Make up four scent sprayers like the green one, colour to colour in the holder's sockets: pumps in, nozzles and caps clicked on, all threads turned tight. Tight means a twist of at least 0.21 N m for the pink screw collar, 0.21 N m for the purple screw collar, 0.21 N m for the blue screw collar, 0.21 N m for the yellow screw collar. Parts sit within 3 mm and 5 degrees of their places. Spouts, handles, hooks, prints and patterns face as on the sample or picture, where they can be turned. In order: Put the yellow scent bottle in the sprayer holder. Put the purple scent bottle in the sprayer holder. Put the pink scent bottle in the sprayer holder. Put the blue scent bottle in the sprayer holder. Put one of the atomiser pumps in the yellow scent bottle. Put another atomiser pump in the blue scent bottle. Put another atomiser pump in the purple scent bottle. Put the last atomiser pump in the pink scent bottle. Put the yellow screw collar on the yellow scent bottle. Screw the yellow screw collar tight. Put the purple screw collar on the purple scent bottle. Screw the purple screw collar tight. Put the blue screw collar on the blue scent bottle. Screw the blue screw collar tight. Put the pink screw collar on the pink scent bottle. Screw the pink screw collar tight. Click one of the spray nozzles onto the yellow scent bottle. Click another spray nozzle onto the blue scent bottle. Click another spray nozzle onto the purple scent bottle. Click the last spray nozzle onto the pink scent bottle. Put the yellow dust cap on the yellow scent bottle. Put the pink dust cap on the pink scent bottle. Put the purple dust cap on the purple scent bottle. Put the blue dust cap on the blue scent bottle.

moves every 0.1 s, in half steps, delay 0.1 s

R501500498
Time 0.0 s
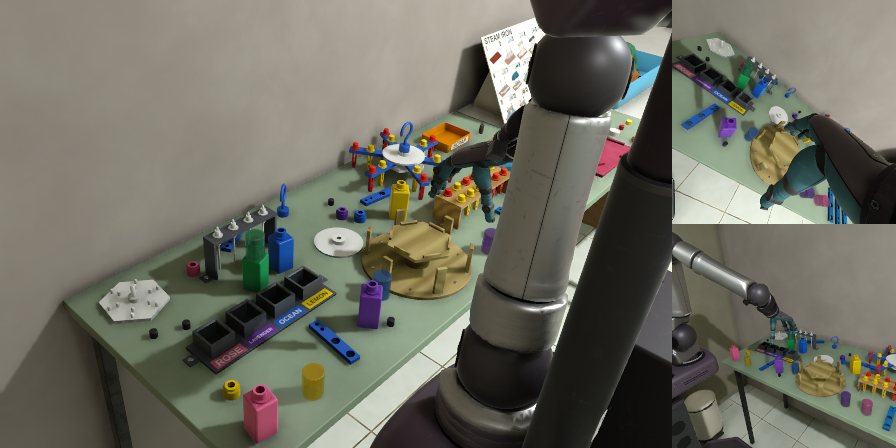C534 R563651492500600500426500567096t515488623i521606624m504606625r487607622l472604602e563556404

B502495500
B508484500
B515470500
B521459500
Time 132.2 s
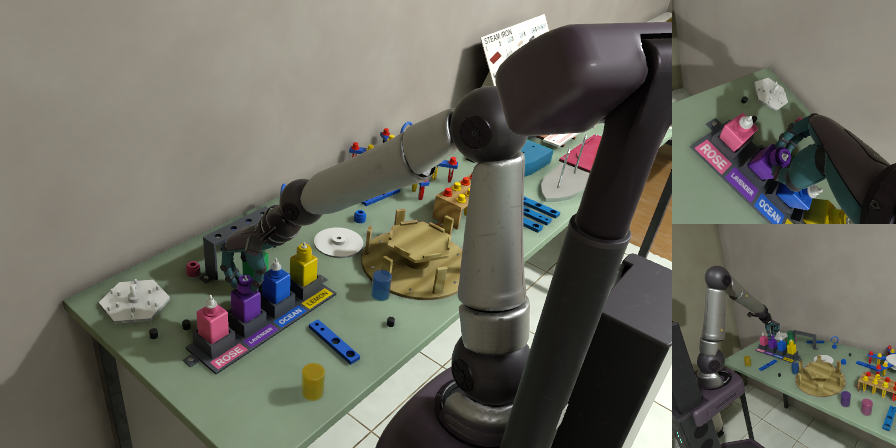C534 R466692481501600499418501557022t514527624i524564625m506564625r490542556l478541551e550586432

R503498499502572501500
R502498501503578499500
R502500501503592499500
R502500501503606499500
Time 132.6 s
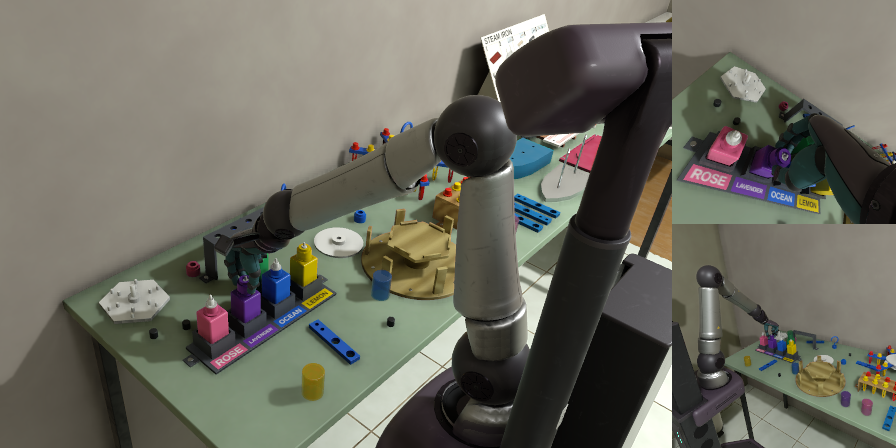C534 R467692481500600499448501585022t514527624i524564625m506564625r490542556l478541551e544586424

R502498501503614499500t504517496i498492498
R502498501503618499500
R502498501503620499500
R503500499501620498500
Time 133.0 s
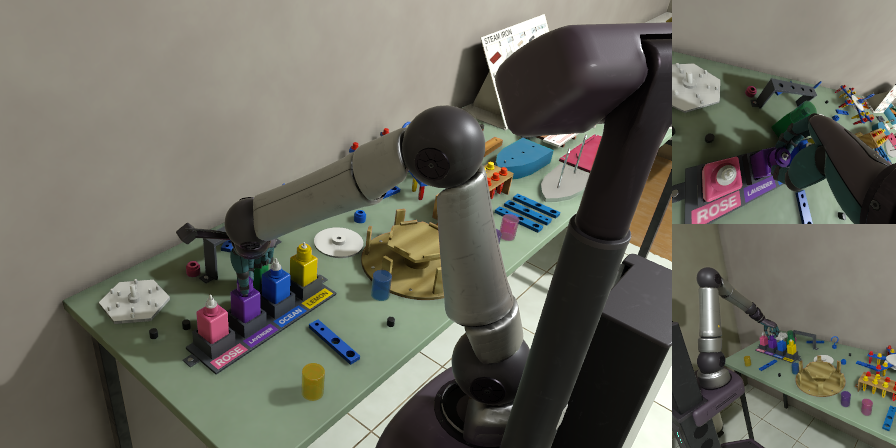C534 R466692481499600500516501599022t515526625i524564625m506563625r490542556l478541551e531590423

R503500499501620498500
R503500497499620497500
R503500497499620497500
R503500497499612497500t502517495
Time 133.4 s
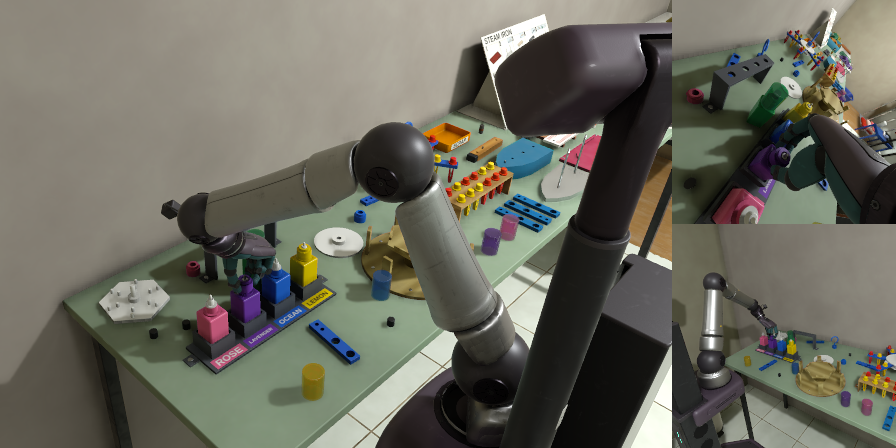C534 R467692481499600500568501573022t516526625i523564625m506563625r490542556l478541551e517598425

R501500498499598497500
R501498498499574497500
R501498498498546499500
R503498499500522500500
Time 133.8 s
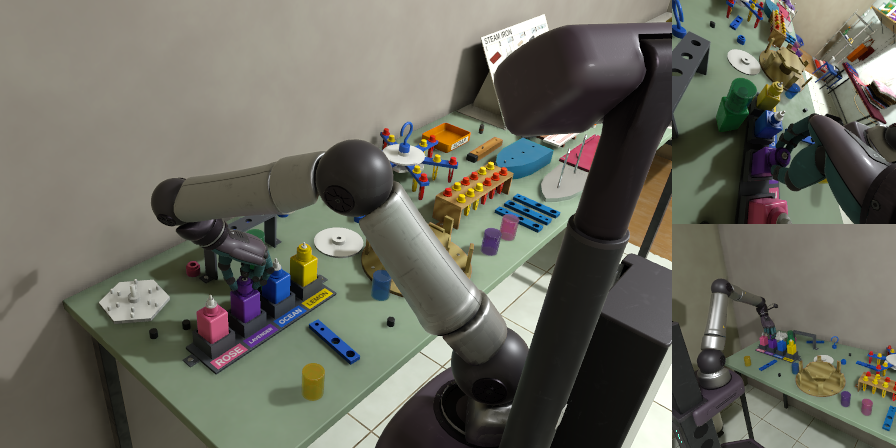C534 R466693481500600500596500529022t515527624i523564625m506563625r490542556l478541551e509605428

hold
hold
hold
R502500501500498500500t501514496i499493498m500493497
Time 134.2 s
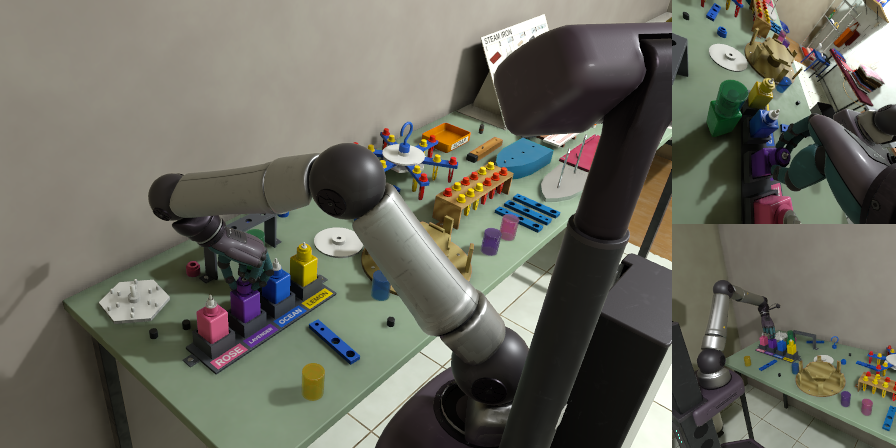C534 R467692481500600500597500524022t515527624i523564625m506563625r490542556l478541551e509605429

R500500500500496500500t500506499i500497499m500497499
Rt500499500i500501500m500501500
R503500499500496500500t500497500i500503500m500503500
R503500499500488500500t500495500i499505500m500505500
R504498500500474500500t500494500i500509500m500508500r500500503l500500502
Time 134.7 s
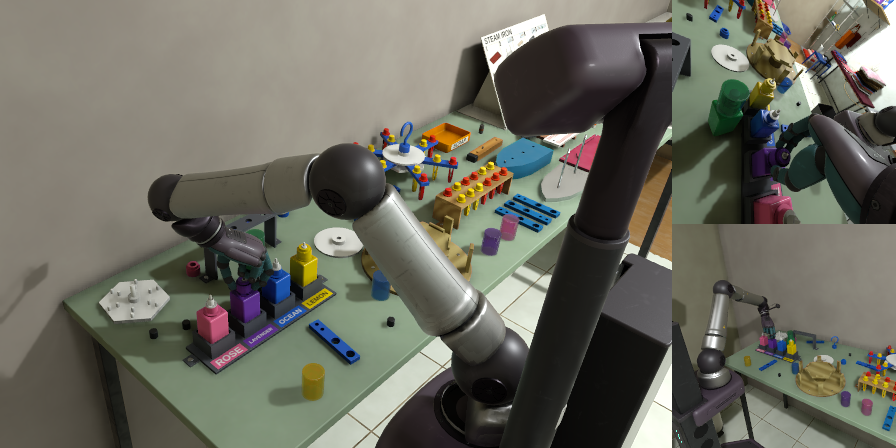C534 R466693481500600500596500527028t515523624i524567626m506567625r490542556l478541551e509605428

R504498500500448500500t500496500i500507500r500499504l500499503
R504498502499422502500t500499500i500504500r500498507l501498506
R502498501500402500500
R502498501500390500500r500500504l500500503
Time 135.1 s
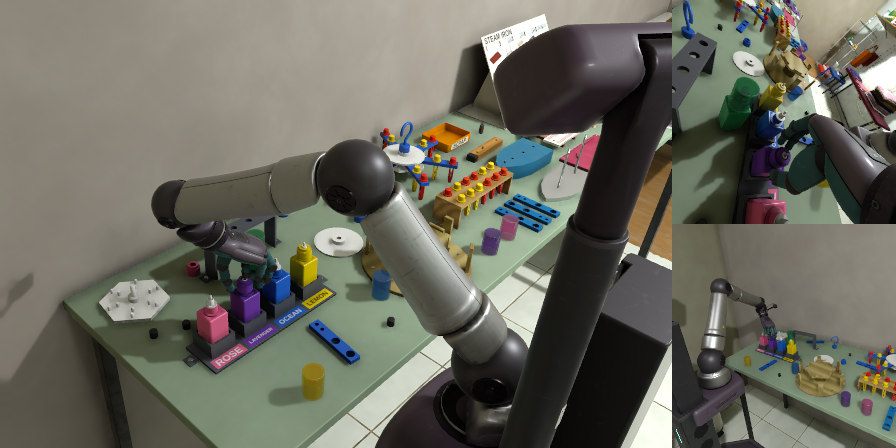C534 R466693481500600500585500553038t515520624i524573626m506573625r490541561l479540555e515600425

R503498499500384500500i500499500r500500502l500500502
R503498499500382500500r500500502l500500502
R503498497500382500500
R503498497500382500500r500500502
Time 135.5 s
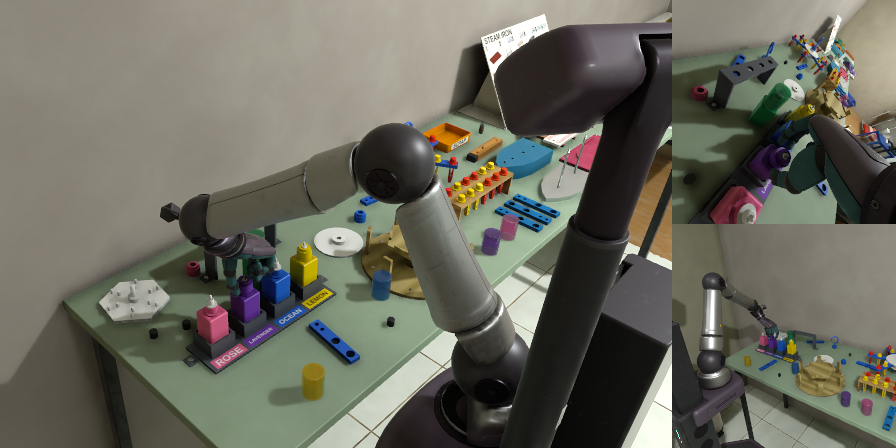C534 R466693481501600500528500596037t515520625i523573626m506573625r490541565l479540559e528592422

R503498497500382500500
R503498499499384502500
R503498499501392503500
R503498499501400503500
